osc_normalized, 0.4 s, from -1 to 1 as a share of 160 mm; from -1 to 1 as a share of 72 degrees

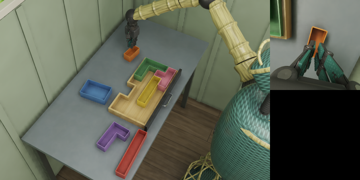R 859 -489 113, 0 0 -100, 97 -23 0, 10. Camera 270 865 1553, 23 -56 -80, -91 -41 2

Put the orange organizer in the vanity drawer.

[0.012, 0.009, -0.232, 0.000, 0.000, 0.000, 0.82]
